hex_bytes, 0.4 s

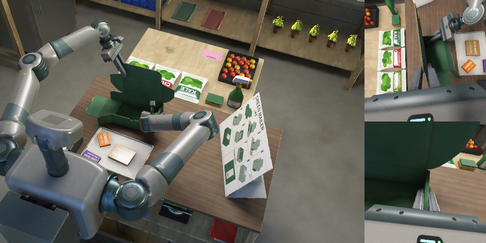R -10 1510 1248, 22 63 74, 96 0 -29, 9. L -194 1302 1336, 40 91 -13, -28 -1 -96, 17. Base. Camera 1529, 5 78 62, 100 -7 0

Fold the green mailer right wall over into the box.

8017FB7FF800800800FF45EC88D70A9528E4455E10800800800
